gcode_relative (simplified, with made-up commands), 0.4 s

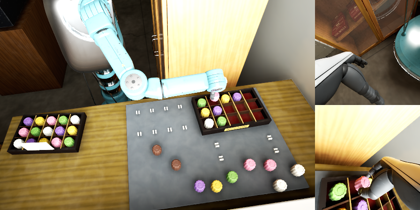R 463 -511 912, 0 0 -100, 81 58 0, 19, tips 15 22 124, 15 69 125, 7 44 67. L 40 350 493, -34 0 -94, -94 0 34, 96, tips 15 12 123, 21 -106 124, 4 -106 125. Base. Camera 78 -991 1642, 13 57 -81, 95 -31 -6

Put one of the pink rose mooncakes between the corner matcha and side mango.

T1 G91 G1 X-2.0 Y0.0 Z-30.9 A-0.8 B-1.6 C0.6 S4.4
